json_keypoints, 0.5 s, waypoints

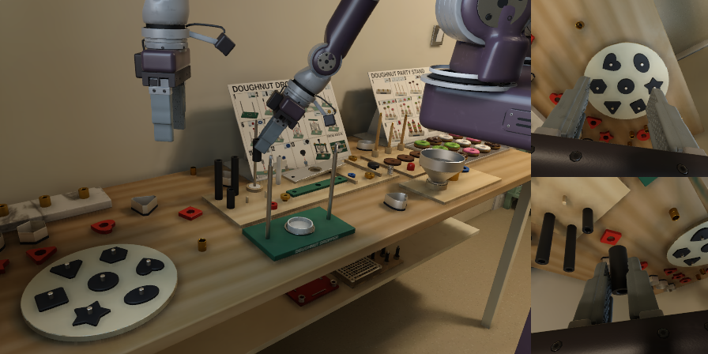R 456 210 199, 39 39 -83, -71 71 0, 20. L 406 480 296, 0 0 -100, -64 77 0, 61. Base. Camera -142 841 480, 63 -68 -38, -72 -69 3
{"right": {"points": [409.4, 163.5, 298.8, 470.3, 196.1, 198.6, 442.0, 224.3, 198.6]}, "left": {"points": [405.4, 479.2, 416.4, 380.0, 510.9, 296.5, 431.6, 448.6, 296.3]}, "base": [0.0, 0.0, 0.000]}

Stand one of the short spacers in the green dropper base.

{"right": {"points": [332.3, 208.3, 356.8, 384.0, 252.4, 256.4, 356.0, 271.8, 256.3]}, "left": {"points": [405.5, 478.9, 416.5, 380.2, 510.7, 296.6, 431.8, 448.4, 296.4]}, "base": [0.2, 0.2, 0.000]}
